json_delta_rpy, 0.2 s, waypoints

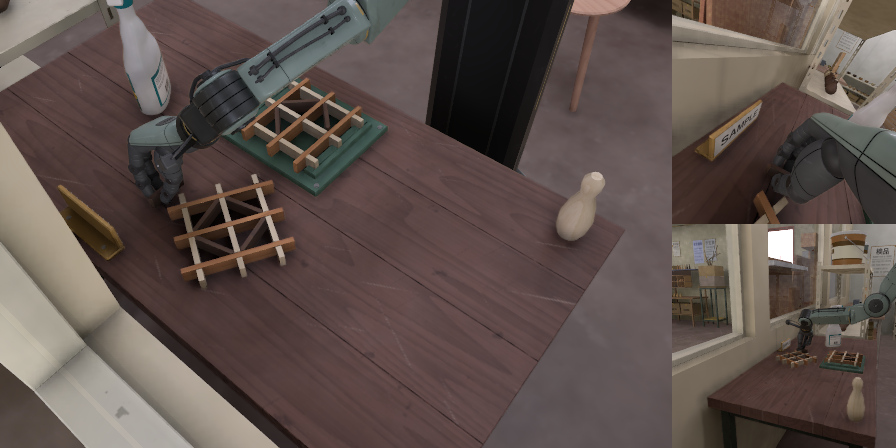R 642 -297 26, 22 -8 -97, -10 -99 6, 10, tips 20 41 149, 31 70 150, 8 70 150, -14 48 80. Base. Camera 1016 297 777, -50 -33 -80, -53 85 -2

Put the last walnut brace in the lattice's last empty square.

{"arm": {"position": {"x": 0.2, "y": -0.1, "z": 0.1}, "grip": 0.02, "thumb": {"thumb_x": 0.0, "thumb_y": 3.9, "thumb_z": 0.0}, "index": {"index_x": 0.0, "index_y": -5.0, "index_z": 0.0}, "middle": {"middle_x": 0.0, "middle_y": -4.9, "middle_z": 0.0}, "ring": {"ring_x": 0.0, "ring_y": 0.0, "ring_z": 0.1}}, "base": {"forward": -0.2, "left": 0.0, "turn_left": 0.0}}
